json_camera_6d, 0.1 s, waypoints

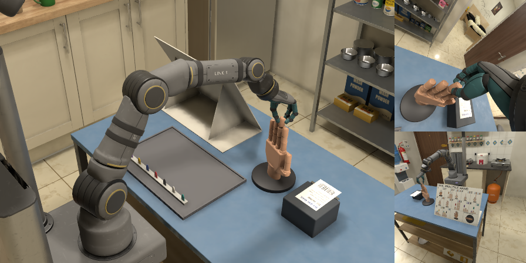R 245 -36 1513, 2 78 62, 99 -10 9, 10, tips 13 28 104, 21 50 105, 5 51 105. Base. Camera 1111, 0 -80 -59
{"arm": {"position": [0.245, -0.036, 1.513], "rotation": [-0.139, -0.613, 0.777, 0.990, -0.104, 0.095], "gripper": 0.010, "thumb": [0.013, 0.028, 0.104], "index": [0.021, 0.050, 0.105], "middle": [0.005, 0.051, 0.105]}, "base": [0.000, 0.000, 0.000]}

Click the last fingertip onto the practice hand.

{"arm": {"position": [0.245, -0.024, 1.521], "rotation": [-0.137, -0.610, 0.780, 0.990, -0.102, 0.094], "gripper": 0.000, "thumb": [0.016, 0.050, 0.095], "index": [0.018, 0.038, 0.100], "middle": [0.004, 0.041, 0.100]}, "base": [0.000, 0.000, 0.000]}
